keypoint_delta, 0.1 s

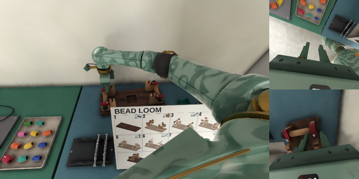R -158 519 443, -6 100 -4, -16 3 99, 38. L -422 299 25, 3 100 -6, 98 -2 18, 32. Base. Head -31 50. Camera 609, 0 77 64, 100 0 0

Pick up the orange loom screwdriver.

R507477500 L500500500 B500500500 E500500
